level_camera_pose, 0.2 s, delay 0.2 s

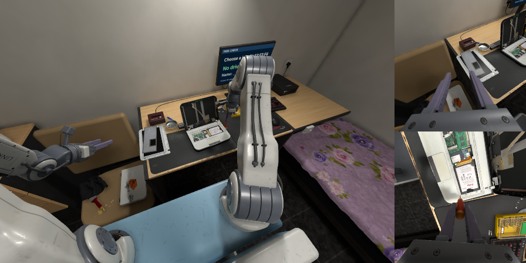R 195 600 614, 0 100 0, -4 0 100, 19. L -419 473 356, 7 62 78, 100 0 -9, 45. Camera 726, 0 75 66, 100 0 0
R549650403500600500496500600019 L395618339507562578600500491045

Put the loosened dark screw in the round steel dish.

R549652403500600500551500586000
